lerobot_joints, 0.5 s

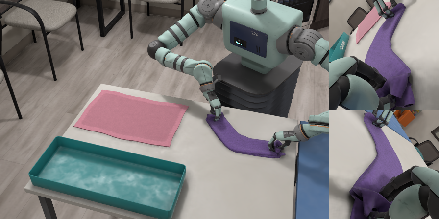R joints 64 37 -66 121 58 -69 52, 401 53 15, 6 11 -99, 45 88 12, 18, tips 12 24 104, 17 53 105, 4 55 105. L joints -6 72 6 116 119 -62 -34, 390 343 12, 6 -11 -99, -51 85 -13, 3, tips 14 -34 101, 17 -50 104, 3 -51 103. Torso joints 171. Base. Camera 1429 713 1072, -56 -52 -64, -68 74 0
{"right_j1.pos": 63.9, "right_j2.pos": 36.6, "right_j3.pos": -66.1, "right_j4.pos": 120.7, "right_j5.pos": 57.8, "right_j6.pos": -69.2, "right_j7.pos": 51.9, "right_grip.pos": 22, "right_thumb_x.pos": 12.4, "right_thumb_y.pos": 23.6, "right_thumb_z.pos": 104.4, "right_index_x.pos": 17.5, "right_index_y.pos": 52.8, "right_index_z.pos": 105.5, "right_middle_x.pos": 3.8, "right_middle_y.pos": 54.6, "right_middle_z.pos": 104.9, "left_j1.pos": -5.9, "left_j2.pos": 72.4, "left_j3.pos": 5.9, "left_j4.pos": 115.9, "left_j5.pos": 119.2, "left_j6.pos": -62.1, "left_j7.pos": -33.7, "left_grip.pos": 4, "left_thumb_x.pos": 13.9, "left_thumb_y.pos": -34.4, "left_thumb_z.pos": 101.0, "left_index_x.pos": 17.1, "left_index_y.pos": -49.7, "left_index_z.pos": 103.6, "left_middle_x.pos": 3.1, "left_middle_y.pos": -51.2, "left_middle_z.pos": 103.3, "t1.pos": 170.7, "forward.pos": 0.0, "left.pos": 0.0, "turn_left.pos": 0.0}

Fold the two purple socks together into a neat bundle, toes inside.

{"right_j1.pos": 62.9, "right_j2.pos": 35.8, "right_j3.pos": -65.9, "right_j4.pos": 119.5, "right_j5.pos": 55.7, "right_j6.pos": -67.1, "right_j7.pos": 50.7, "right_grip.pos": 3, "right_thumb_x.pos": 12.4, "right_thumb_y.pos": 30.6, "right_thumb_z.pos": 104.1, "right_index_x.pos": 17.5, "right_index_y.pos": 42.7, "right_index_z.pos": 104.7, "right_middle_x.pos": 3.9, "right_middle_y.pos": 47.0, "right_middle_z.pos": 104.9, "left_j1.pos": -4.7, "left_j2.pos": 71.2, "left_j3.pos": 4.9, "left_j4.pos": 115.4, "left_j5.pos": 119.4, "left_j6.pos": -61.8, "left_j7.pos": -34.3, "left_grip.pos": 0, "left_thumb_x.pos": 15.0, "left_thumb_y.pos": -46.4, "left_thumb_z.pos": 97.2, "left_index_x.pos": 16.7, "left_index_y.pos": -38.6, "left_index_z.pos": 100.0, "left_middle_x.pos": 3.3, "left_middle_y.pos": -46.4, "left_middle_z.pos": 102.4, "t1.pos": 170.4, "forward.pos": 0.0, "left.pos": -0.2, "turn_left.pos": 0.0}
